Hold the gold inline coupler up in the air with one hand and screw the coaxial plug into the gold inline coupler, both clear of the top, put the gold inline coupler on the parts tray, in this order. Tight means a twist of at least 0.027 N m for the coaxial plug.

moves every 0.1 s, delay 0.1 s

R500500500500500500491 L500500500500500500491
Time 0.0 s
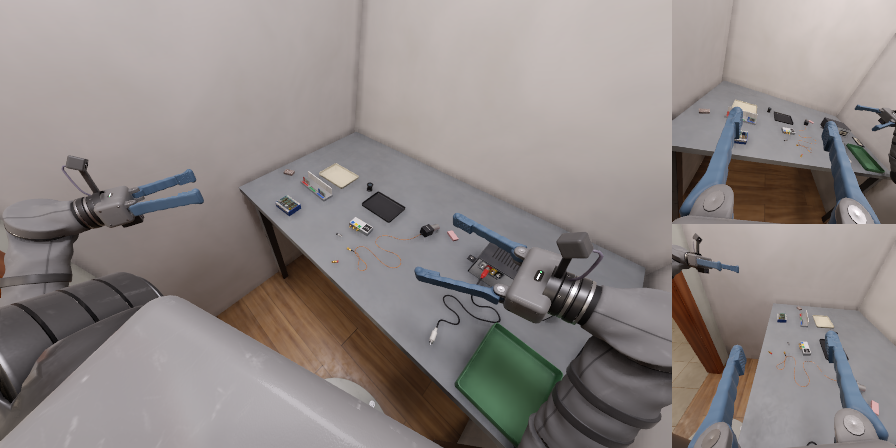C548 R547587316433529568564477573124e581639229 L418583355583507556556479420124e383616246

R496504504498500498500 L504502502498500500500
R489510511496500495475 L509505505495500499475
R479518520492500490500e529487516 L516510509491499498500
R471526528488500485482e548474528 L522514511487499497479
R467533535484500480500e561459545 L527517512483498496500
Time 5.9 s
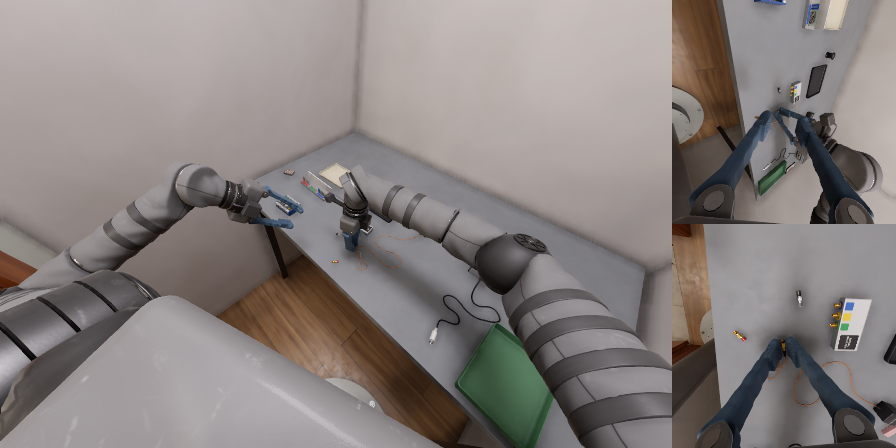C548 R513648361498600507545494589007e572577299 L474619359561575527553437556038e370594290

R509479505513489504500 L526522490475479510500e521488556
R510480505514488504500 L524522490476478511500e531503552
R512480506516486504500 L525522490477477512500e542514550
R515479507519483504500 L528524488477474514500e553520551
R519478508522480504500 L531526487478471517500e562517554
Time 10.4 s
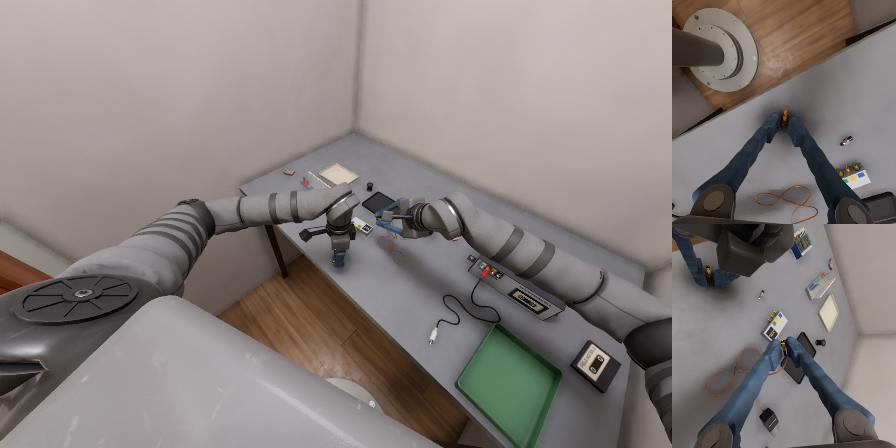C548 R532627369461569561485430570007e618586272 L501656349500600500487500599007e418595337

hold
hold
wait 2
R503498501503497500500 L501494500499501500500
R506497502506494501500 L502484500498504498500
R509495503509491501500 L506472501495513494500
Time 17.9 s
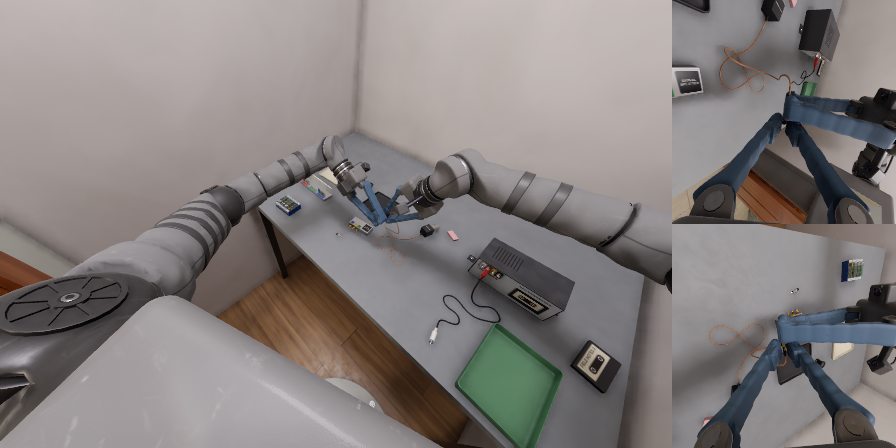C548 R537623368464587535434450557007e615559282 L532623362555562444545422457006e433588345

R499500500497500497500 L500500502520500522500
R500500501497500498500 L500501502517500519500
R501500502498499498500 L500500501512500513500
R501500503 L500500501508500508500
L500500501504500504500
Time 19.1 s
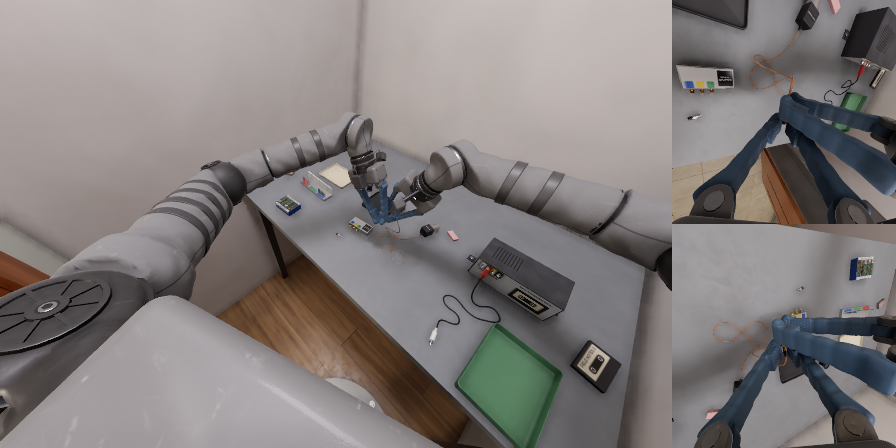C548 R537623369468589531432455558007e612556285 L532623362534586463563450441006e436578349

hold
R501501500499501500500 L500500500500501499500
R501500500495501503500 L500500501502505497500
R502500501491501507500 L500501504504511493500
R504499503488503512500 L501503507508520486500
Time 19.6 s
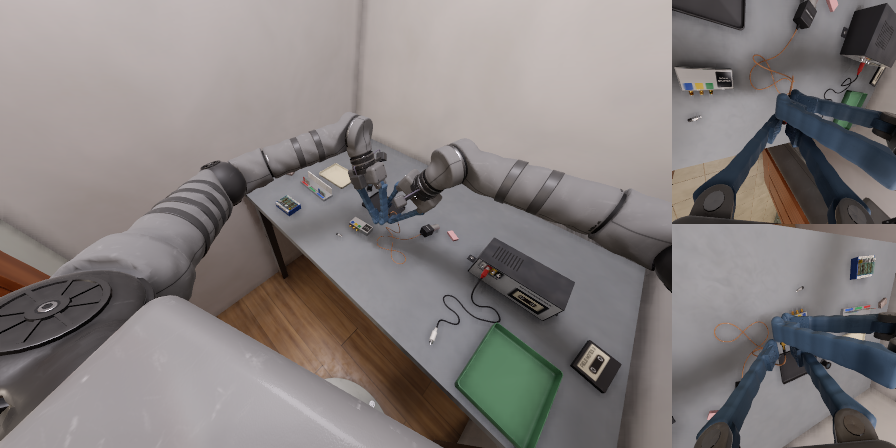C548 R538623369465590527434456561018e611557285 L532623362535586462558449437006e436578349

R505499504488506515500 L502505511512529479500
R505499505493508517500 L503506514516536474500
R504500505500508517500 L504507516519539470500
R504500505508505515500 L506506517522540469500
R503500505513500512500 L508506517524540468500
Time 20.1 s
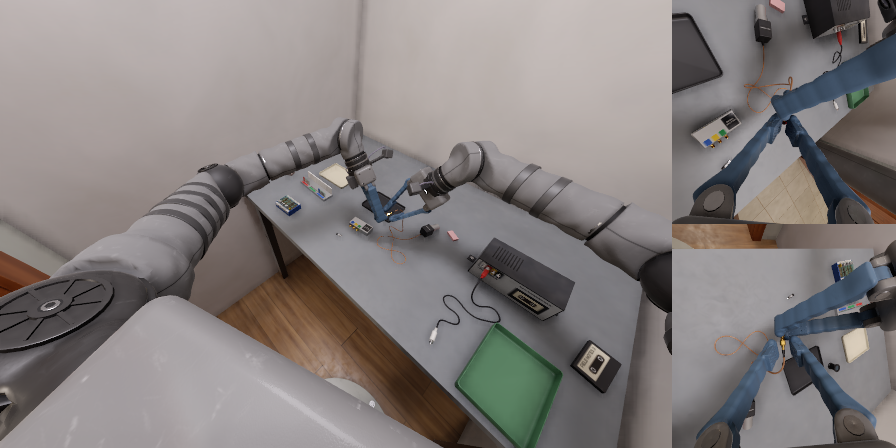C548 R540623371446580526453445569018e614566282 L534626369548579461490461408006e434580348

R502500505516492507500 L510505516525538469500
R501500504517486502500 L510504515524534472500
R501500504523480492500 L509502512520527478500
R501500503529477483500 L506501509515519484500
R502500503533474475500 L505501506511514488500
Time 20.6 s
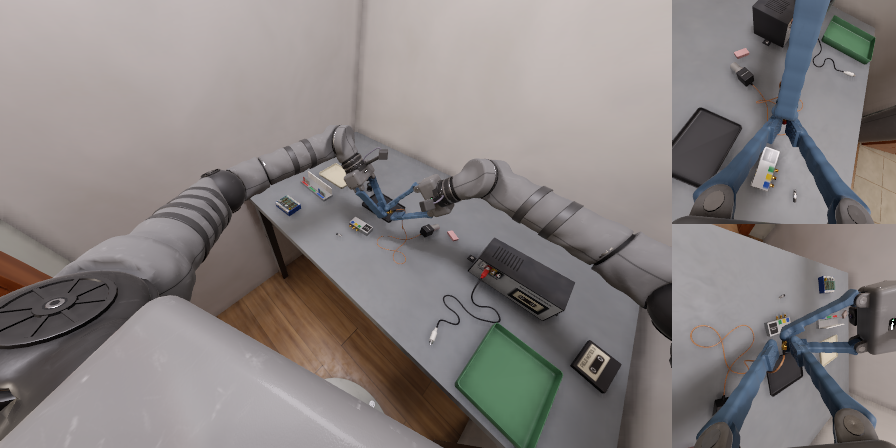C548 R540623373442573536438432539018e619571277 L538627374557572461446498416006e435583347

R502499502534473472500 L504501505509511490500
R502500502532472471500 L504501504507509492500
R502500502529473473500 L504500503506507494500
R501500501522476478500 L502500502504504496500
R500499501516480484500
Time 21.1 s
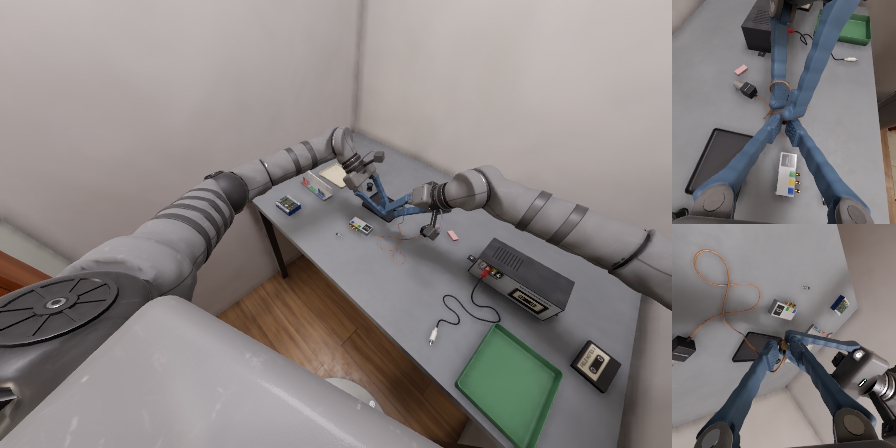C548 R541623374454574549411459480018e621566276 L539627376560570461436514425006e436583347

R500500500509487490500
R499500500504493495500
hold
hold
hold
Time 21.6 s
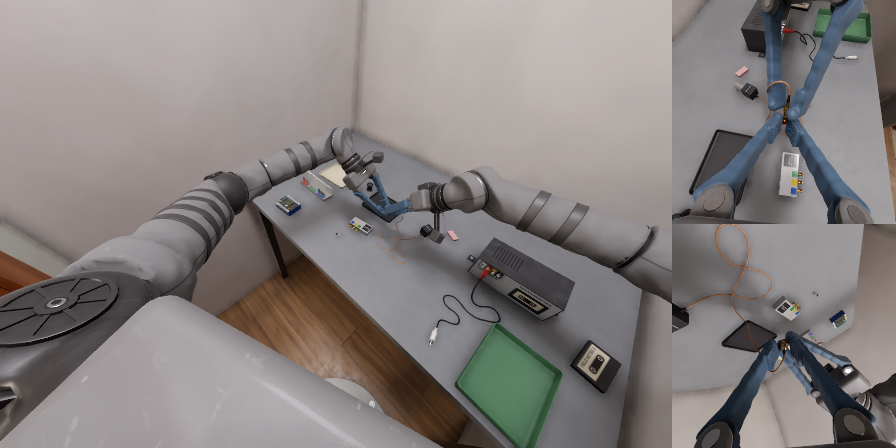C548 R541623374455574550411469466018e621564276 L539627376560570461436514425006e436584347

hold
hold
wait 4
R500501500500502500497
R499502500500503501488
R499502500500503501500
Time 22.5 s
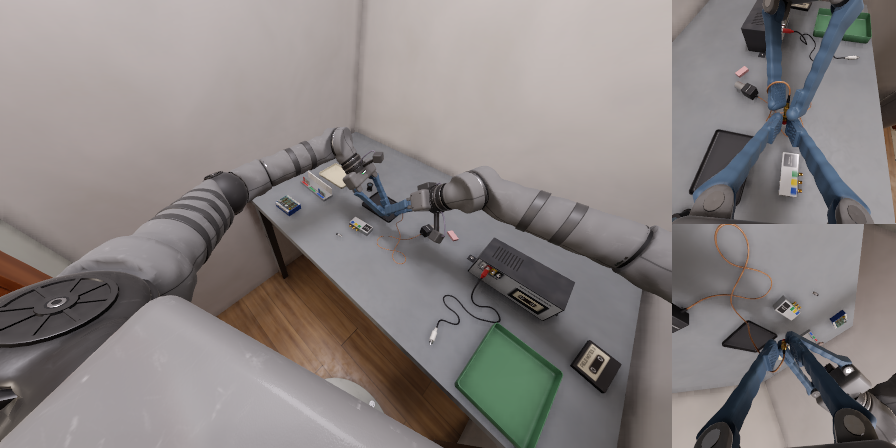C548 R541623374456574551411469468018e621564276 L539627376560570461436514425006e436584347

hold
hold
hold
hold
hold
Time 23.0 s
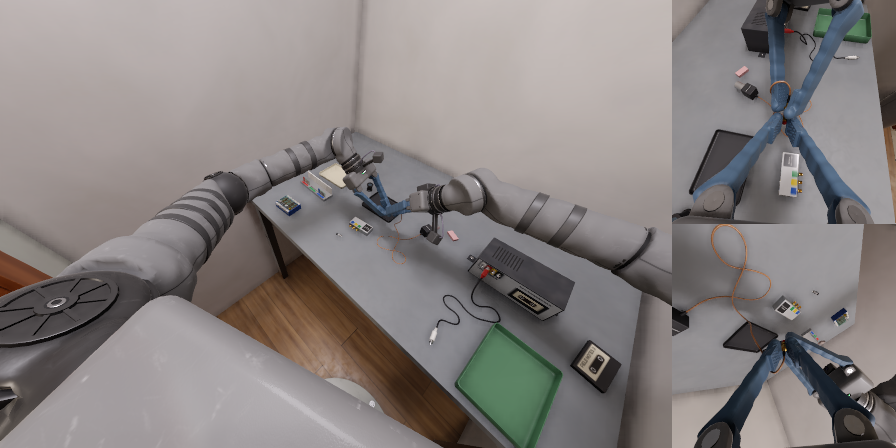C548 R541623374456574551410468469007e621565276 L539627376560570461436514425006e436584347

hold
R500500500492513509500
R500500500484526518500
R500500500477539527500
R500500500473546532500
R500500500471549535500
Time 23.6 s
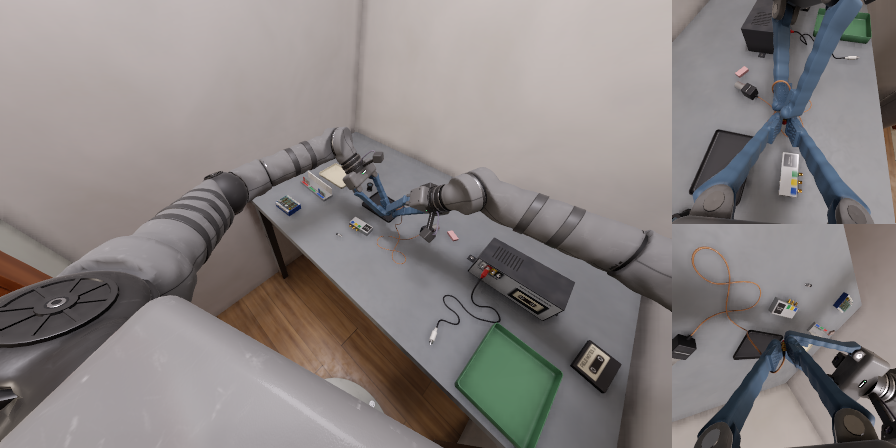C548 R541623374456574551416446506007e621569275 L539627376560570461436514425006e436584347

R500500500470550536500
R500500500470551535500
R500500500470551535500
R500500500470551535500
R500500500471551536500
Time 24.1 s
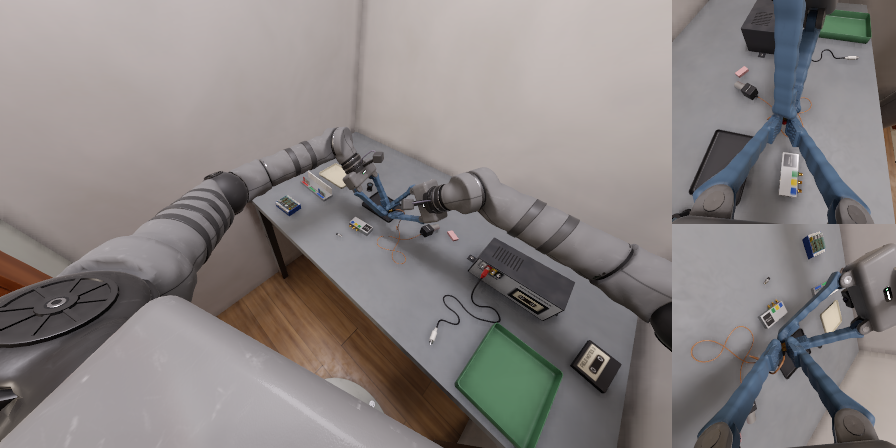C548 R540623374456574551484438577007e619578274 L539627376560570461436514425006e436584347

R500500500471551536500
R500500500470551536500
R500500500470550536500
R500500500470550535500
R500500500470550535500
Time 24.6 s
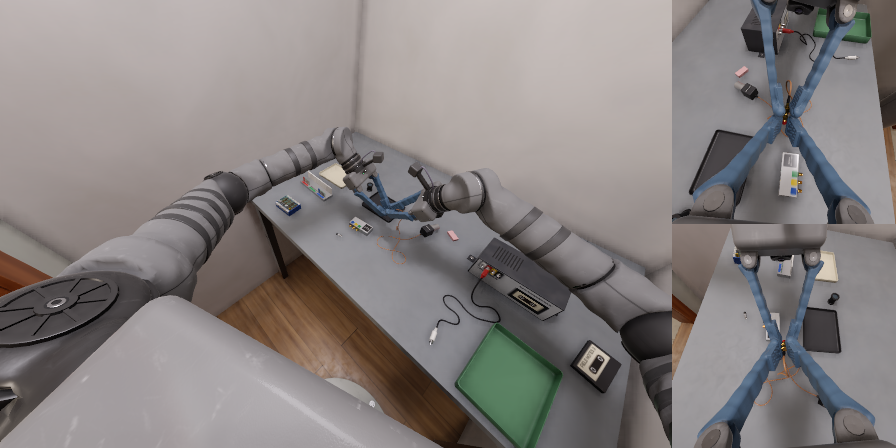C548 R541623374456574551574498567007e616588272 L539627376560570461436514425006e436584347

R500500500470551535500
R500500500470551535500e484527496
R500500500470551535500
R500500500470551535500
R500500500470551535500
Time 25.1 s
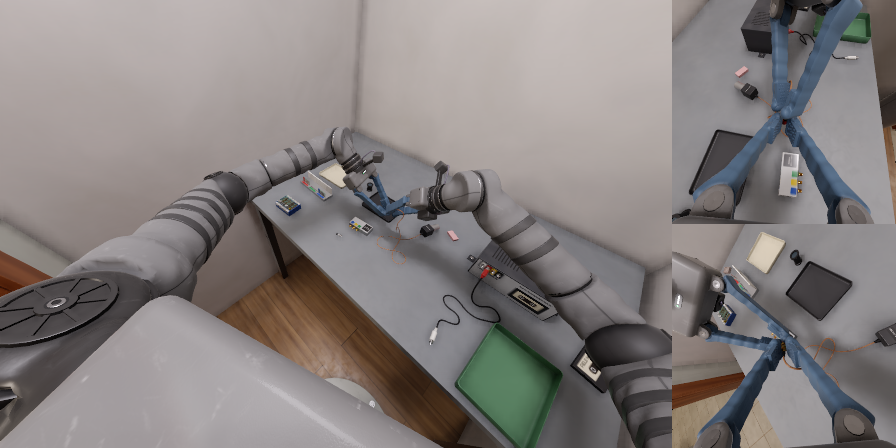C548 R541623374456574551581557487007e609599271 L539627376560570461436514425006e436584347

R500500500471551535500
R500500500471551535500e486517497
R500500500471551536500e493508498
R500500500470550536500e498503499
R500500500470550536500e501499500
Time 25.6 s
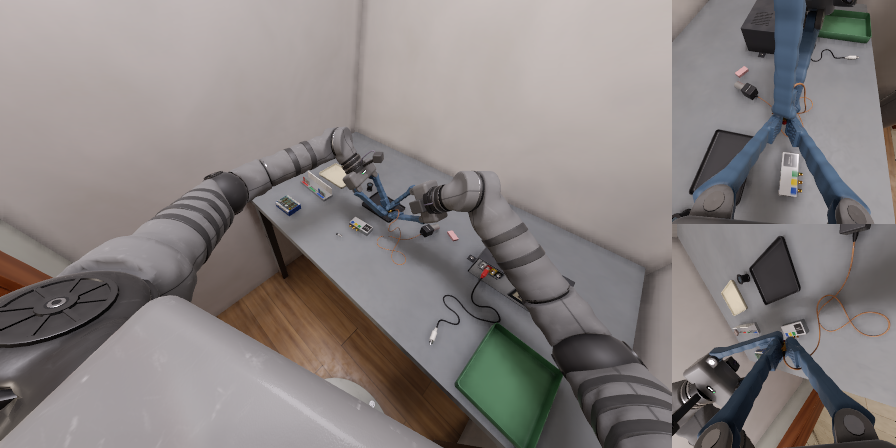C548 R541623374456574551507560420007e604605270 L539627376560570461436514425006e436584347

R500500500470550535500e499500500
R500500499472546532500e500500500
R500500500476540528508e496504500
R500500500484527519500
hold
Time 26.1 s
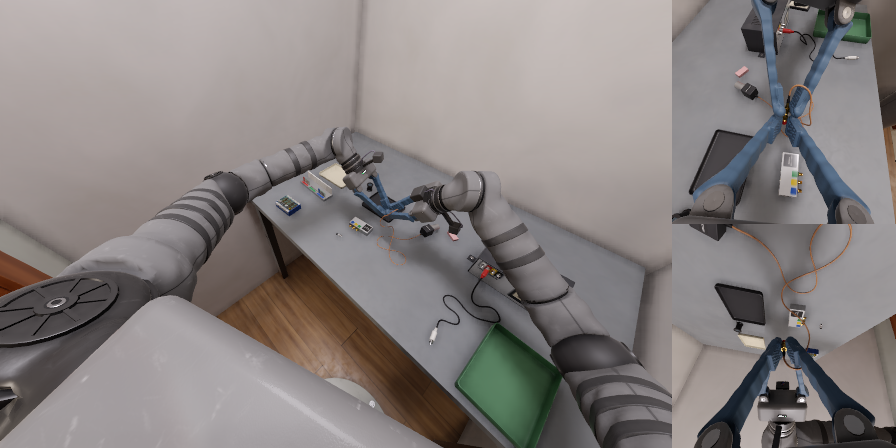C548 R541623374456574551436514424007e603606270 L539627376560570461436514425006e436584347

hold
hold
hold
R500500500501497498500
R500500500508486490500
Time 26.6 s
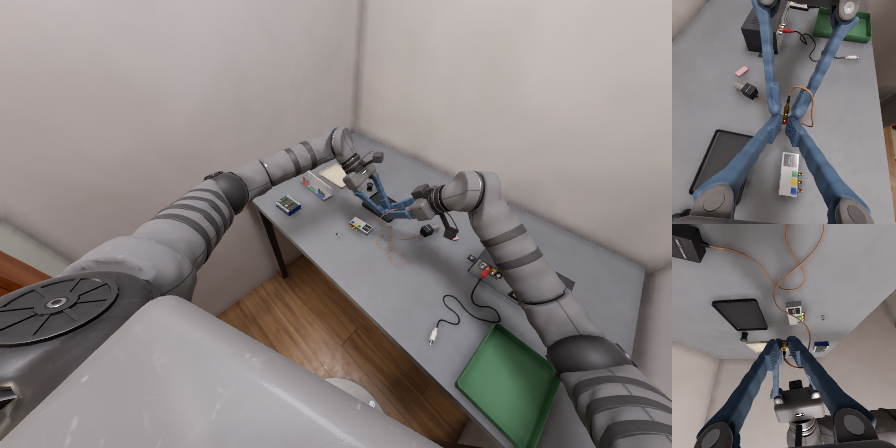C548 R541623374456574551433511427015e602606270 L539627376560570461436514425006e436584347

R500500500516473481500
R500500500524460472500
R500499500529452467500
R500500500531448464500
R501500500531447463500
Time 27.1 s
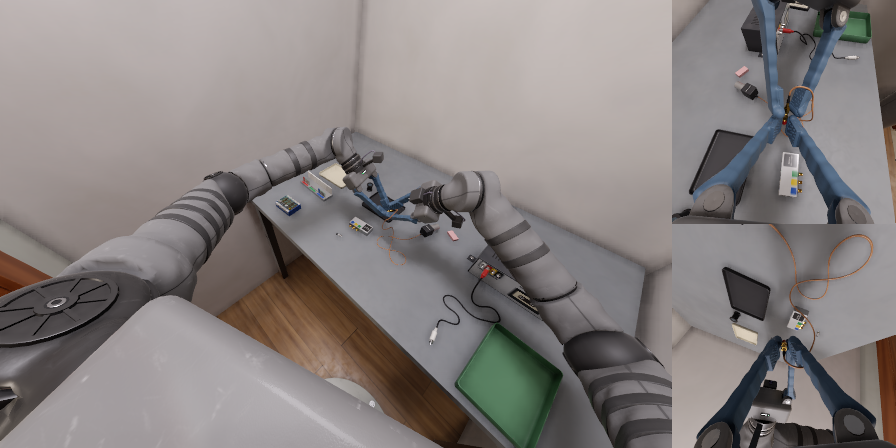C548 R540623374456574551495555417015e609598271 L539627376560570461436514425006e436584347

R500500500531446463500
R501500500531446463500
R500500499532446463500
R501500499532447463500
R500500500532446463500
